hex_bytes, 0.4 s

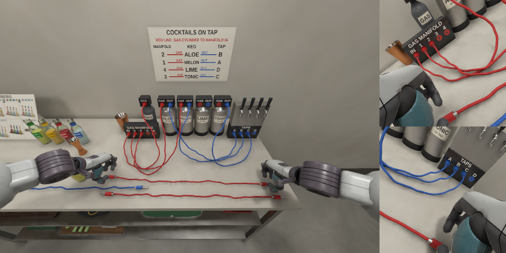R 366 573 312, -1 100 -2, 6 2 100, 14, tips 24 35 133, 26 83 135, 9 54 93. L -400 575 352, 0 100 -2, -9 -2 -100, 14, tips 24 -34 133, 26 -83 135, 9 -54 92. Base. Head 0 38. Camera 607, 0 61 79, 100 0 0

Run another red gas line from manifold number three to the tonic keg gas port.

811805929800800800E0B80080080080080080080080080082E804917800800800E18800800800800800800800800800800800800800800
